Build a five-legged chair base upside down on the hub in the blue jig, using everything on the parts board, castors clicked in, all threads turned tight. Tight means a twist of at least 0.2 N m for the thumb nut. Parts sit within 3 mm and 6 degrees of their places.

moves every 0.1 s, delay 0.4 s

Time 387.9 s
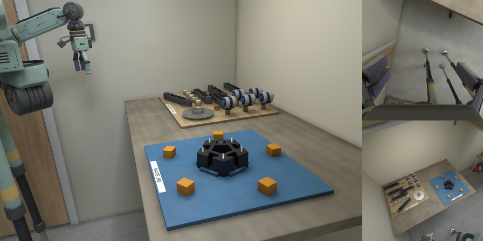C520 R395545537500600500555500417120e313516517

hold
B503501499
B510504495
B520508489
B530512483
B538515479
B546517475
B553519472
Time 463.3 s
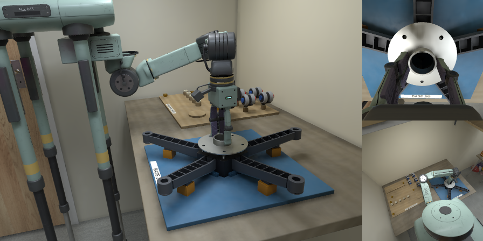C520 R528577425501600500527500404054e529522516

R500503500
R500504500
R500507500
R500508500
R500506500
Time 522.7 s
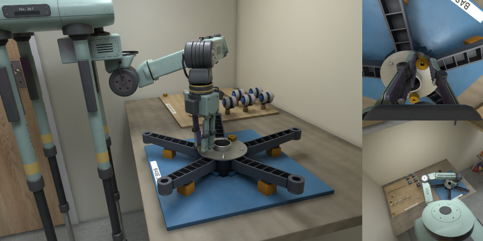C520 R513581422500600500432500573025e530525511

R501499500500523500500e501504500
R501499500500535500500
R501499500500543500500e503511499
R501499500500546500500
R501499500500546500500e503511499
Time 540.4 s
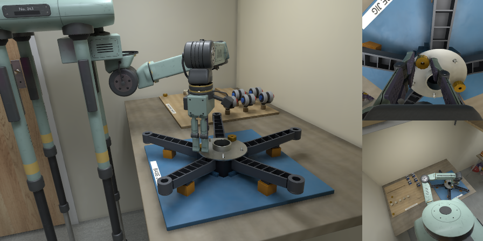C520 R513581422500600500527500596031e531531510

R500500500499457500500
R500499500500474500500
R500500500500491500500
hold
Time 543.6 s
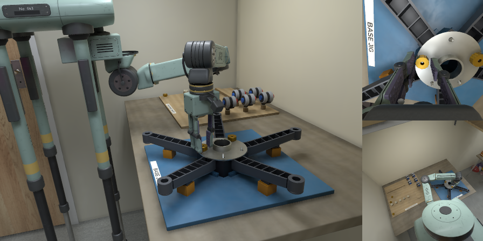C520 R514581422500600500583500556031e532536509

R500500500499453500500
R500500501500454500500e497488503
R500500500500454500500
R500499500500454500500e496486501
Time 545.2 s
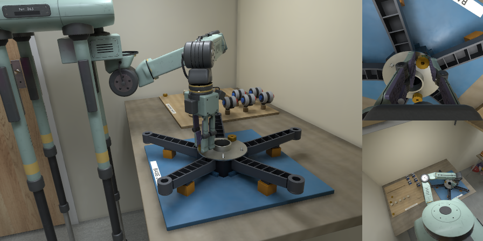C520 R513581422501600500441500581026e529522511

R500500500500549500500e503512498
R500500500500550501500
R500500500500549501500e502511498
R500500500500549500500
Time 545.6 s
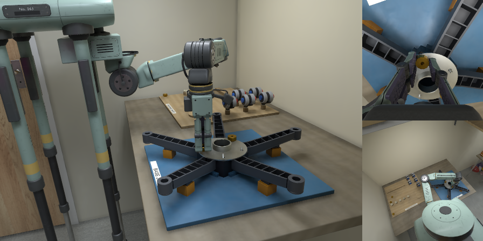C520 R514581422500600500509500600025e531528511

R500500500500549500500e502511498
R500500500500549500500
R500500500500546500500e501508497
R500500500500529500500
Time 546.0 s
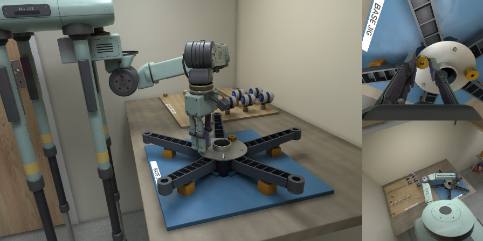C520 R514581422500600500575500567025e532534510

hold
hold
hold
R500500501500489500510
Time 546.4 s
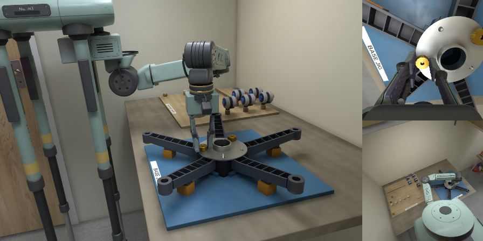C520 R514581422500600500600500504025e533539508

R500500501500476500506
R500500500500464500500e499492503
R500500499500457500500
R500500500500455500500e498489502
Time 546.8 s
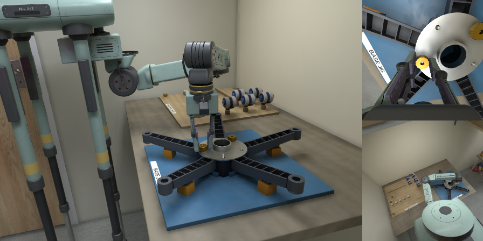C520 R514581422500600500600500503025e533539508

R500500500500455500500
R500499500500454500500e498488503
R500500500500454500500
R500500500500454500500e497487502
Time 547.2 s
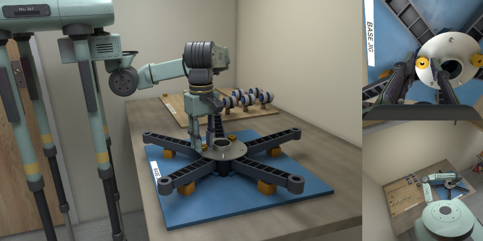C520 R514581422500600500583500556031e532536509

R500500500500454500500
R500499500500453500500e497487503
R500500500499454500500
R500500500500454500500e496486503
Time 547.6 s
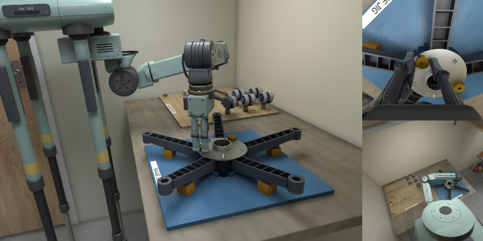C520 R514581422500600500527500596031e532531510

R500500500500458500500
R500499500500473500500
hold
hold
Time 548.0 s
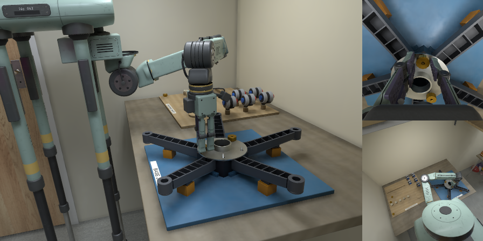C520 R514581422501600500459501591031e530526511

hold
R500500500500504500490
R500500500500510500500
R500500500500526500500e502506500
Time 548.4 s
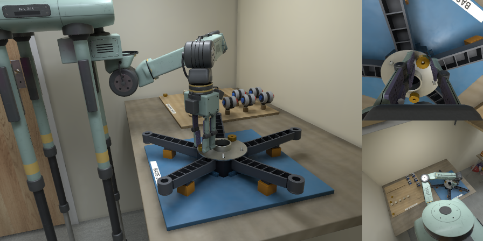C520 R514581422501600500431500573031e529522511

R500500500500541500500
R500500499500548500500e504513499
R500500500500548500500
R500500500500550500500e503512498
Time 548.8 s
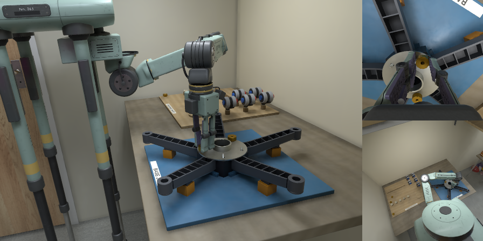C520 R513581422500600500441500581026e529523511

R500500500500549500500
R500500500500549500500e503513499
R500500500500549500500
R500500500500549501500e502511498
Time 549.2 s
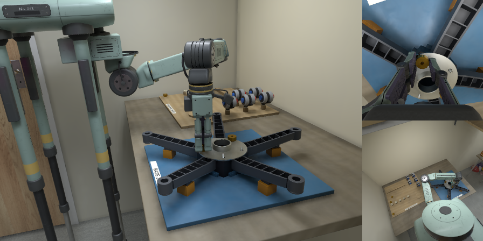C520 R514581422500600500509500600025e531529510

R500500500500549501500
R500500500500550500500e502511499
R500500500500547500500
R500500500500529500500
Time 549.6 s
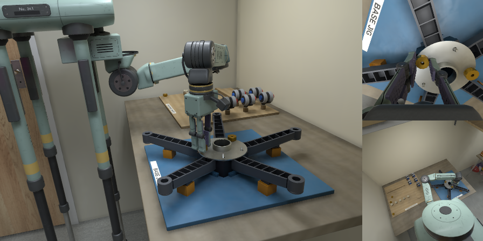C520 R514581422500600500574500567025e532534509

hold
hold
R500500501500500500500
R500500501500498500510
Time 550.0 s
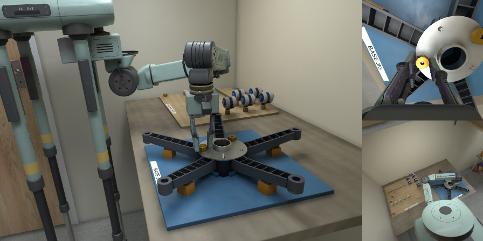C520 R514581422500600500600500504025e533539508

R500500501500488500506e499493502
R500500500500477500500
R500500500500466500500
R500500500500457500500e499492503
R500500500500455500500
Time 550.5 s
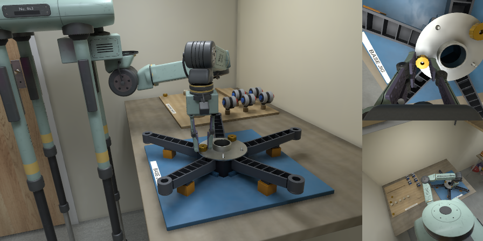C520 R514581422500600500600500502026e533540508

R499500500500454500500e498489502
R500500500500454500500
R500500500500453500500e497486502
R500500500500454500500
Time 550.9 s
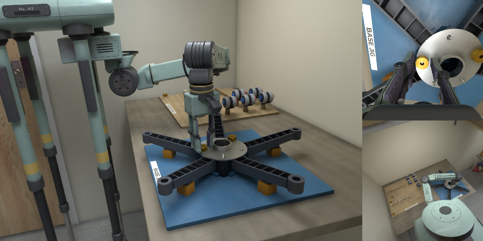C520 R514581422500600500588500548031e532536509

R500499500500454500500e497488502
R500500500500454500500
R500500500500453500500e497488502
R500500500500455500500e496485502
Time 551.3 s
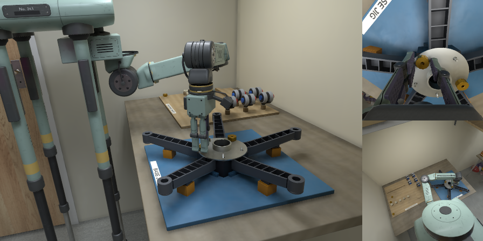C520 R513581422500600500535500594031e532531510

R500500500500458500500
R500500500500474500500
hold
hold
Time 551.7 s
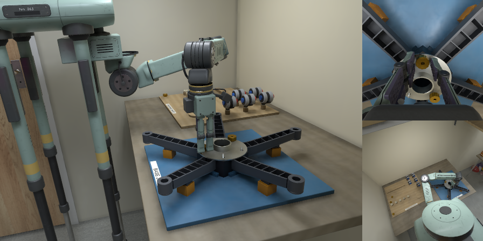C520 R513581422500600500466500594031e530526511

R500500500499500500500
hold
R500500500500500500500
R500500500500501500484
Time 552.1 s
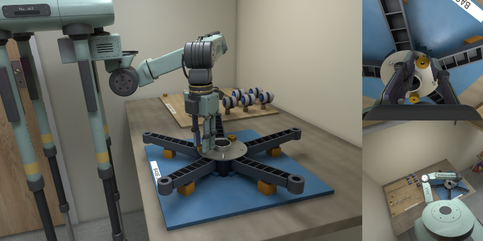C520 R513581422500600500432500573031e529523511

R500500500500504500500
R500500500500510500500e500500499
R500500499500528500500
R500500499500546500500e504513499
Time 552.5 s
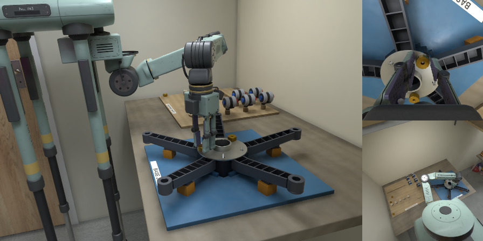C520 R514581422500600500431501573031e529523511

R500499500500553500500
R500499500500553500500e504515499
R500499500500554500500
R499499500500555500500e503514497
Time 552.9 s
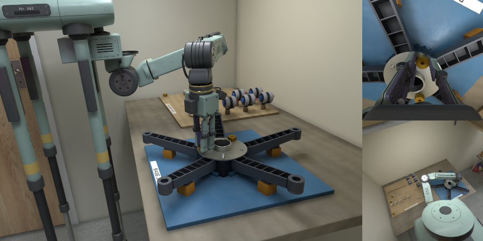C520 R514581422500600500449501586026e530525511

R500499500500555500500e502511498
R500499500500551500500
R500499500500533500500
hold
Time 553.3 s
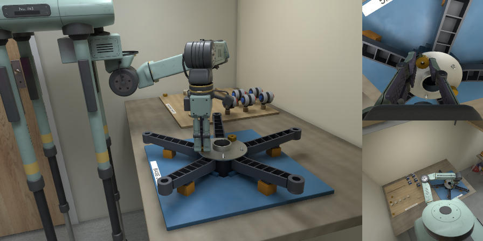C520 R514581422500600499527501596025e532531510

hold
hold
R500499500500490500510e499494501
R500499500500477500506
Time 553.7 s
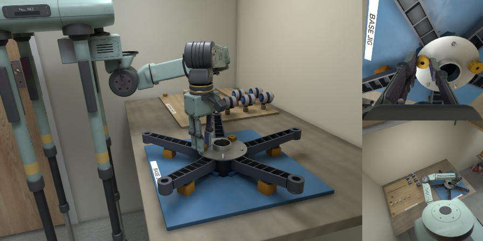C520 R514581422500600500581500558025e532536509

R500500500500468500500
R500501500500462500500e498490502
R500500500500460500500
R500499500500462500500
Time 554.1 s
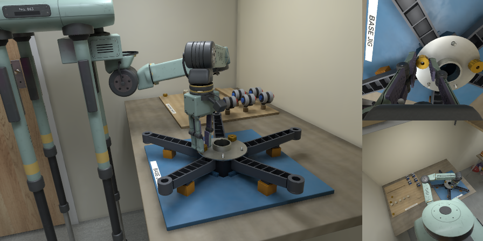C520 R513581422500600500579500562025e532535509

R500500500500477500500e499494502
R500500500500492500500
hold
hold
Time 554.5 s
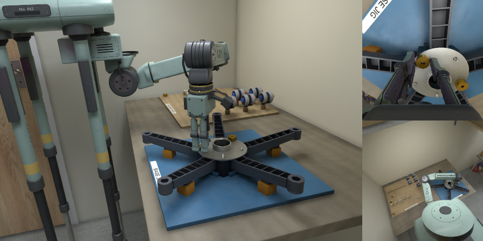C520 R513581422500600500535500594031e532532510

R500500500500504500484
R500500500500511500500
R500500500500528500500e501505499
R500500500500545500500
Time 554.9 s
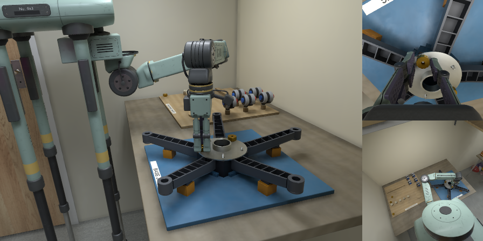C520 R513581422500600500515500599031e531530510

R500500500500553500500e503514499
R500501499500554500500
R500501499500554500500e502511497
R500500500500551500500
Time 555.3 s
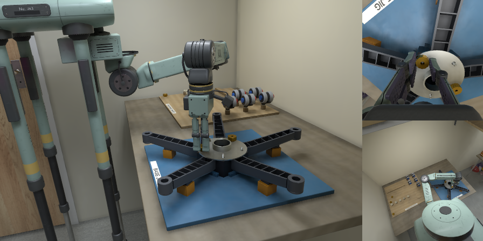C520 R513581422500600500535500594026e532531510

R500500499499533500500
hold
hold
hold
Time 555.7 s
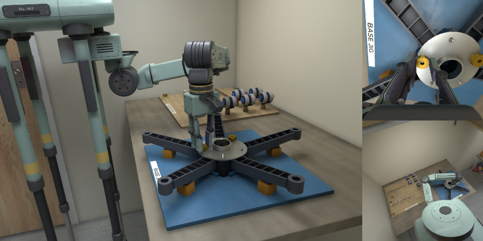C520 R513581422500600500592500539026e533537509

R500500500500501500510
R500500500500501500508
hold
hold
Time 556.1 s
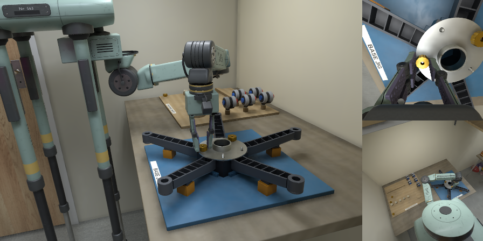C520 R513581422500600500599500512025e533539508

R500498500
R500495500
R500489502
R501483506500498500500e497483505
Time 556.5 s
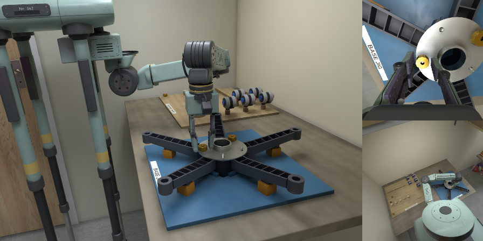C520 R513581422500600500599500511033e533539508

R502481515500495500500e495473519
R502483528500491500500e494476531
R503488542500487501500e493487544
R505493555500483501500e490496556
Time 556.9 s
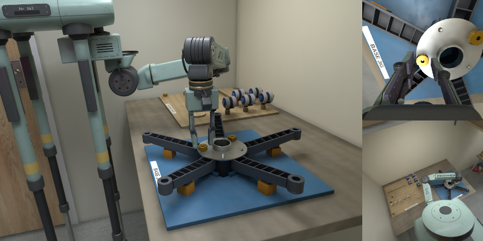C520 R513578423500600500599500511033e533538508

R506496562501481500500e487503563
R505498563501481500500e480501564
R505498565501480501500e467488570
R505498565501480501500e461489567
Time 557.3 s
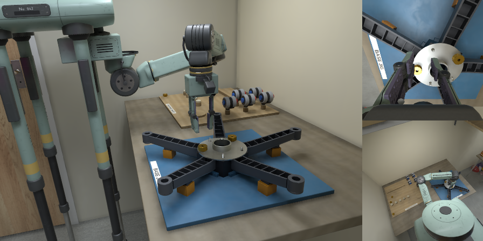C520 R515571437500600499596500527033e530529521

R505499564501480500500e459501563
R506500565501480500500e455507558
R506501563501480501500e445495553
R506502565501480501500e439496550
